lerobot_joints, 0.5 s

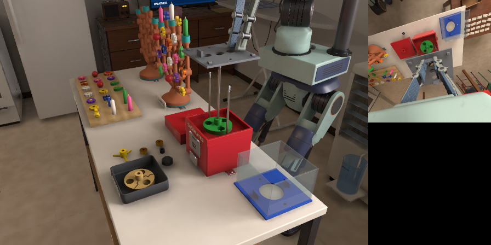R joints -34 13 -10 92 -5 65 36, 502 198 362, 22 -2 -98, 16 99 1, 23. Torso joints 309. Base. Camera 1033 771 578, -46 -73 -51, -84 55 -3
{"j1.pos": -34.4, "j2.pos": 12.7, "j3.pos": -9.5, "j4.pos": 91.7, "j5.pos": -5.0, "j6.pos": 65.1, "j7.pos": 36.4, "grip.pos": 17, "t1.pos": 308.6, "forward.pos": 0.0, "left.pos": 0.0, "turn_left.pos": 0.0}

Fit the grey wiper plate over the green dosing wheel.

{"j1.pos": -34.0, "j2.pos": 12.3, "j3.pos": -9.5, "j4.pos": 101.0, "j5.pos": -5.6, "j6.pos": 56.4, "j7.pos": 37.0, "grip.pos": 8, "t1.pos": 308.7, "forward.pos": -0.2, "left.pos": 0.0, "turn_left.pos": 0.0}
